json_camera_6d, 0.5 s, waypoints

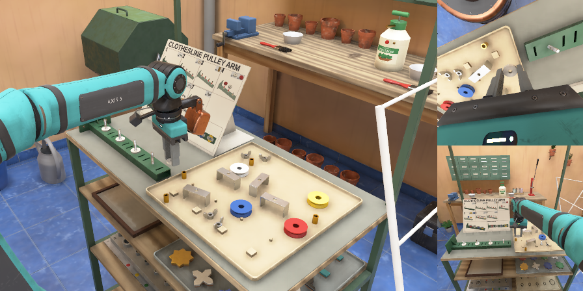R -126 34 1098, 1 86 51, -55 -42 72, 29. Camera 667, 2 -87 -49
{"arm": {"position": [-0.126, 0.034, 1.098], "rotation": [-0.832, 0.292, -0.472, -0.554, -0.421, 0.718], "gripper": 0.029}}

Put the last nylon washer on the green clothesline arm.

{"arm": {"position": [-0.193, -0.003, 1.165], "rotation": [-0.747, 0.415, -0.519, -0.661, -0.378, 0.649], "gripper": 0.018}}
